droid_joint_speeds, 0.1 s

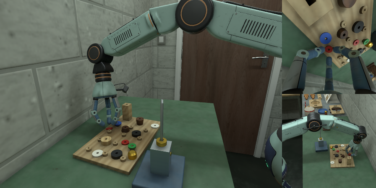R joints -17 58 51 13 76 -118, 568 243 904, -26 20 -95, -60 73 31, 27, tips 0 -22 147, 19 11 146, -19 11 146. Torso joints 285. Base. Camera 133 633 1190, 56 -77 -30, -82 -58 -2

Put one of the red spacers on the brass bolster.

[-0.02, 0.05, -0.01, 0.00, -0.04, 0.01, 0.80, 0.000, 0.000, 0.000, 0.000, 0.000, 0.000, 0.000, 0.000, 0.000, 0.000, 0.000, 0.000, 0.00]
